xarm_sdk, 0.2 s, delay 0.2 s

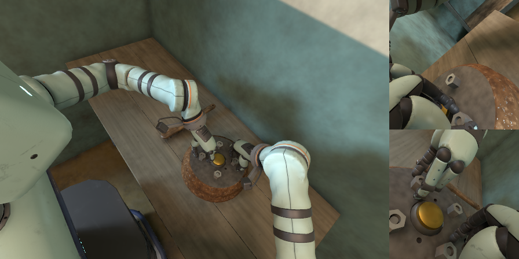R 522 -74 119, 0 0 -100, 28 96 0, 22, tips 15 16 105, 12 64 105, 5 36 62. L 451 -2 120, 0 0 -100, -26 97 0, 11, tips 22 -26 103, 12 -62 105, 6 -37 55. Base. Camera 233 -164 632, 41 40 -82, 78 -61 10
right.set_servo_cartesian([521.8, -73.8, 119.4, -179.9, 0.2, 163.5])
right.set_gripper_position(229)
right.move_thumb(14.9, 15.7, 104.5)
right.move_index(12.2, 63.6, 105.3)
right.move_middle(5.1, 36.3, 62.0)
left.set_servo_cartesian([451.4, -2.2, 119.8, -179.9, -0.2, -164.9])
left.set_gripper_position(120)
left.move_thumb(22.3, -25.6, 102.8)
left.move_index(12.1, -62.1, 105.5)
left.move_middle(5.9, -37.1, 54.6)
base.move(0.0, 0.0, 0.0)

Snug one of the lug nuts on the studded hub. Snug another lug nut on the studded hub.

right.set_servo_cartesian([521.3, -74.1, 129.4, -179.8, 0.3, 163.6])
right.set_gripper_position(210)
right.move_thumb(13.2, 16.5, 104.6)
right.move_index(12.5, 61.9, 105.4)
right.move_middle(5.0, 36.6, 62.2)
left.set_servo_cartesian([451.3, -2.1, 129.8, -179.9, -0.2, -164.9])
left.set_gripper_position(213)
left.move_thumb(13.5, -16.7, 104.3)
left.move_index(13.1, -61.7, 105.2)
left.move_middle(5.2, -36.9, 61.4)
base.move(0.0, 0.1, 0.0)
